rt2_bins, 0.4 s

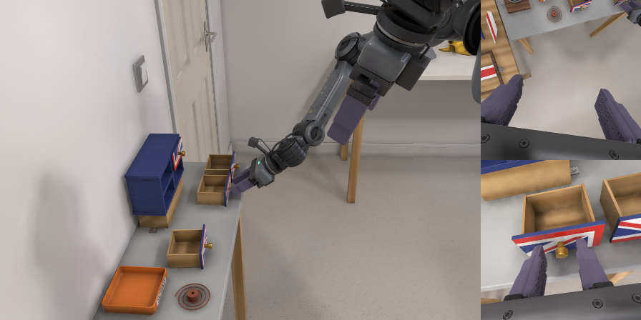R 504 -528 41, 70 -40 -59, -49 -87 0, 40. L 550 67 545, 15 -34 -93, -83 -55 7, 94. Base. Camera 904 517 819, -32 -79 -52, -92 40 -5

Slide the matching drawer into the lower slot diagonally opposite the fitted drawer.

0 130 127 115 128 128 128 147 128 128 128 128 128 128 0 128 128 128
